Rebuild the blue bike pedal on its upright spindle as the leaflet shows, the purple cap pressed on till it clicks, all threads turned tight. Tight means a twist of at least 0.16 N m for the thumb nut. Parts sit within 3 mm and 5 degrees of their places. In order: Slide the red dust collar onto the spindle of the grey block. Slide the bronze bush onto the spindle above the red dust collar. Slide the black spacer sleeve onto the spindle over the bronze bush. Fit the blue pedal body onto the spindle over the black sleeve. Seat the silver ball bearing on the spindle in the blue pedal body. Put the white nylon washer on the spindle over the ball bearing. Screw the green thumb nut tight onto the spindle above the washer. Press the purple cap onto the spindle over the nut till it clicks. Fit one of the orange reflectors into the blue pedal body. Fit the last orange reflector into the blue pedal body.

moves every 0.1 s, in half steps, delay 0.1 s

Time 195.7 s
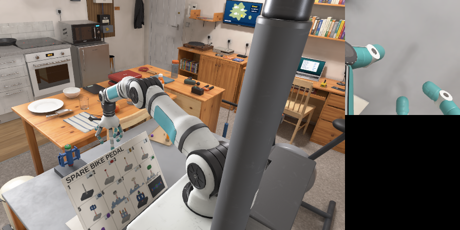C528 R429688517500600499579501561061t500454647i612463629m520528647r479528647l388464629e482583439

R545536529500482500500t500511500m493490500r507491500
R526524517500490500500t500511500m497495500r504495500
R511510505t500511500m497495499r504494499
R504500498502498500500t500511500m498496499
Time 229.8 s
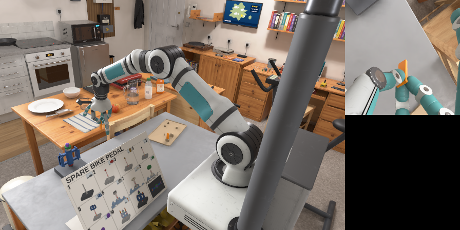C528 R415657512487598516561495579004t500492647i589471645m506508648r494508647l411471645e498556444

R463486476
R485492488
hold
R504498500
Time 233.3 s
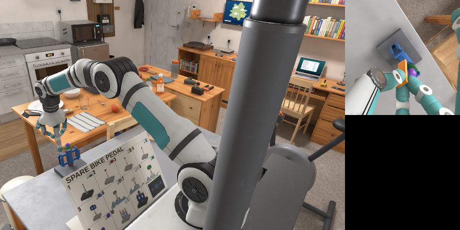C528 R378655472487598517562495578004t500492647i589471645m507509648r494509647l411471645e464558406

R506560505
R504554502
R504532500
hold
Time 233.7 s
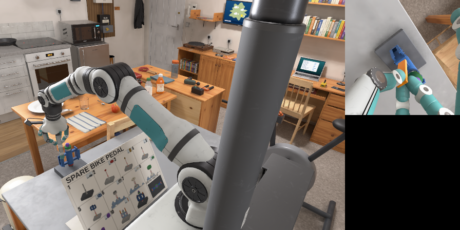C528 R378667473487598517562495578004t500492647i589471645m507509648r494509647l411471645e462564408

hold
R504498498
R504500498
R502510498
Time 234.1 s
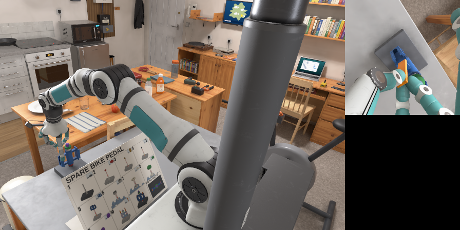C528 R378668473487598517562495578004t500492647i589471645m507509648r494509647l411471645e462564408

R504520498500498500500
R506522501
R506514505
R506508505
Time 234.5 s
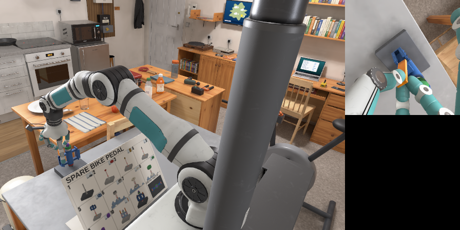C528 R378672472487598517561494579004t500492647i589471645m507509648r494509647l411471645e461566408

R504506500
R506504497
R506502497498500500500
R504500502493500495500
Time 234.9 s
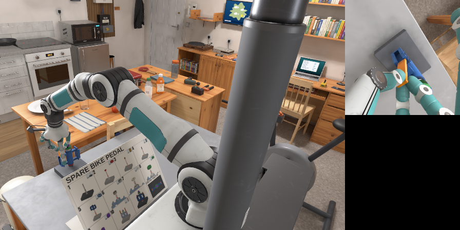C528 R379674473487598517561495579004t500492647i589471645m507509648r494509647l411471645e461567409

R499502508487500490500
R495506509483500488500
R493510511483502488500
R491512511485502490500
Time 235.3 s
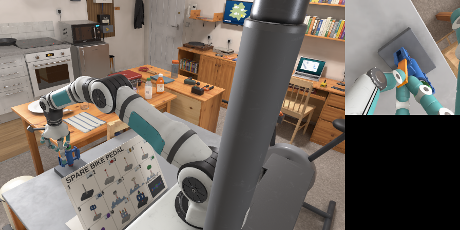C528 R378675473493599509561497579004t500492647i589471645m507509648r494509647l411471645e459575411

R493514507487500490500
R500518504
R504522500
R504514498
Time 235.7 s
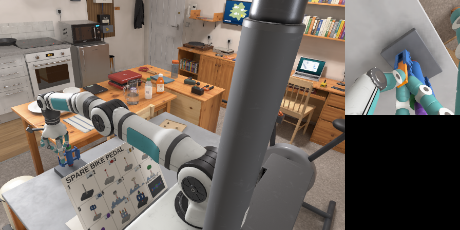C528 R376679475500600500562500579004t500492647i589471645m507509648r494509647l411471645e457596415

hold
hold
hold
hold
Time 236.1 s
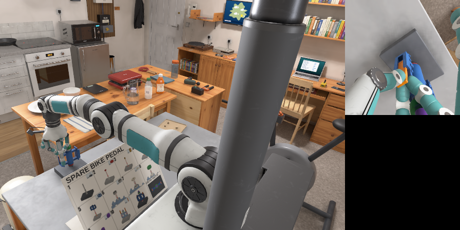C528 R376681475500600500562500579004t500492647i589471645m506509648r494509647l411471645e457598415

hold
R506496499
hold
hold
hold
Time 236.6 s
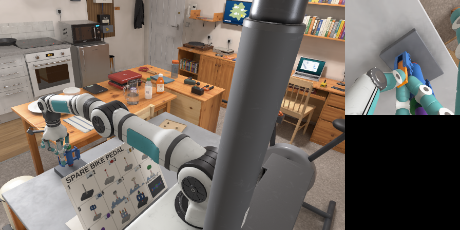C528 R376681475500600500562500579004t500492647i589471645m506509648r494509647l411471645e457597415

Rt501504498m497497498r504495497
Rt500501500m499499500r501499500
Rt500499500m500501500r500501500
Rm500501500
Rt500499499m501501499r500501499
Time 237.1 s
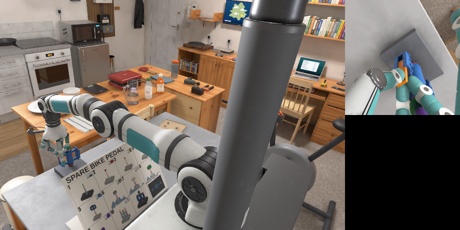C528 R376681475500600500562500579007t500491647i589471645m507510649r493510648l411471645e457597415

Rr499501499
Rt500496500m502503500r498503500
Rt500495500i511497494m502503499r498503500l489496494
Ri513496492m501502499r499501500l484495491
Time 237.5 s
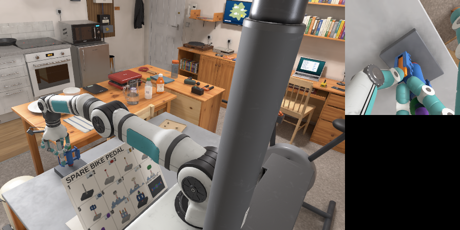C528 R376681475500600500562500579011t500488647i590471645m509512648r492512647l411471645e457597415

Ri516495489l484495490
Ri512496491m500500499l488496491
Ri510496492r500500499l491497493
Rl494498495
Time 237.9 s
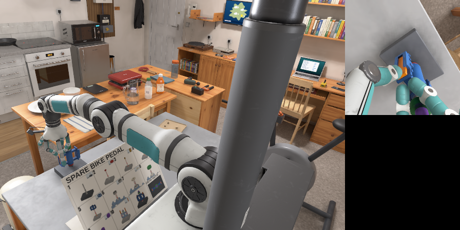C528 R376681475500600500562500579015t500485647i607466634m509513647r491513647l393465634e457597415

Ri504498497l496499497
hold
Ri501500499
R504496498t500498500m501501500r499501500
R504488498
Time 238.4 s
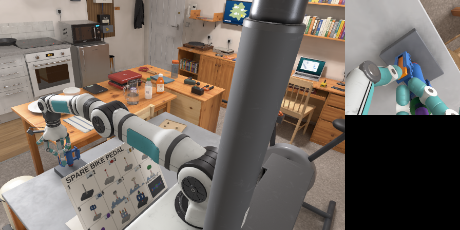C528 R376681475500600500562500579015t500485647i612463630m509513646r491513646l388464630e457597415

R506474499
R516448504500498500500
R529424513500496500500
R553424528500496500500
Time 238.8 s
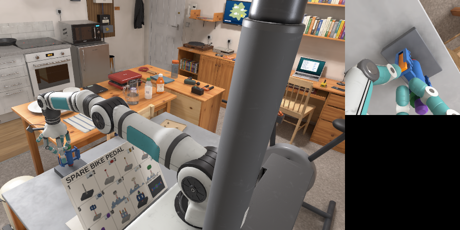C528 R377676475500600500561500579017t500483647i612463629m510513646r490513646l387464630e457591415

R576442541498496500500
R589462548498496500500
R595480553500496500500
R596494555500494500500
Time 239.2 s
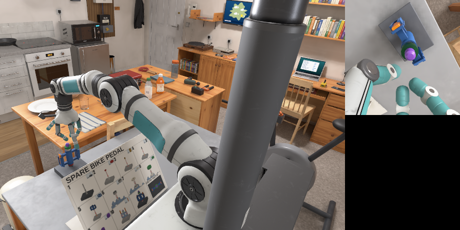C528 R391663483500600499559501581017t500483647i612463629m510513646r490513646l387464630e465574418

R596502555500494498500
R596510555500496498500
R597514553500496500500
R595518553500494500500
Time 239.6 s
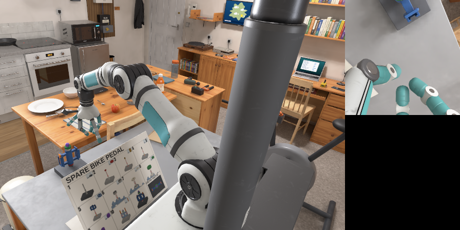C528 R411663495500600500556500583017t500483647i612463629m510513646r490513646l387464630e474566423

R595518553500494500500
R595524553500494500500
R593526553502494498500
R591526553502494498500
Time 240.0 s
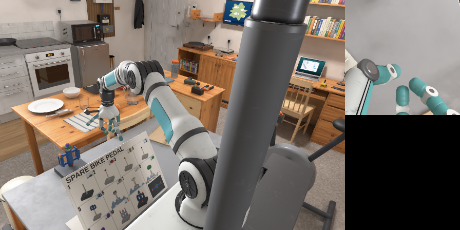C528 R432668507499600499552501586017t500483647i612463629m510513646r490513646l387464630e483565429

R591528551500494500500
R593530551500496500500
R591532551500496500500
R589532550502494500500
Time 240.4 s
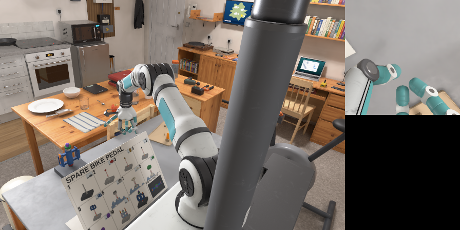C528 R451675519500600499548501588017t500483647i612463629m510513646r490513646l387464630e492569435

R589534550502494500500
R589534550500496498500
R589534548500496498500
R587536546502496500500
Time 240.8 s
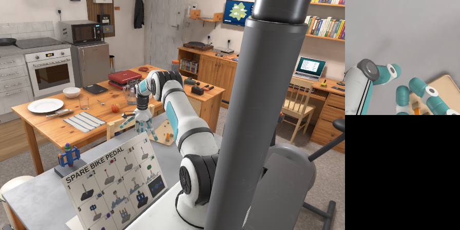C528 R470682530500600499545501589017t500483647i612463629m510513646r490513646l387464630e500578442

R582532544502496500500
R561524533
R538516520
R517506508502498500500
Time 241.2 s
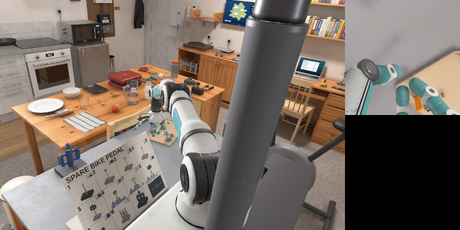C528 R487690540500600499542501591018t500483647i612463629m510513646r490513646l387464630e508590447

hold
hold
hold
hold
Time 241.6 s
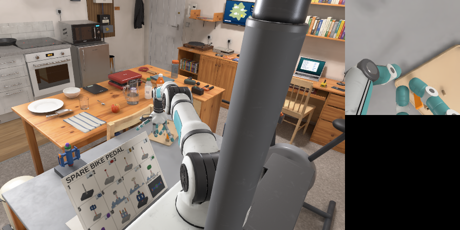C528 R489691541500600500542500591018t500483647i612463629m510513646r490513646l387464630e509593448

hold
R498498496
R496498496
hold
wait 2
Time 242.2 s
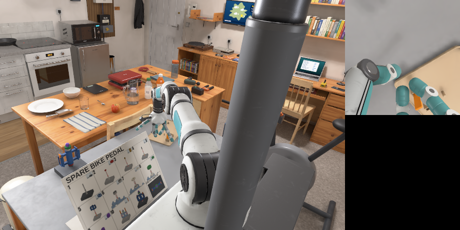C528 R489691541500600500542500591018t500483647i612463629m510513646r490513646l387464630e509593447

B500497500
B500487500
B500472500
B500460500
B500454500
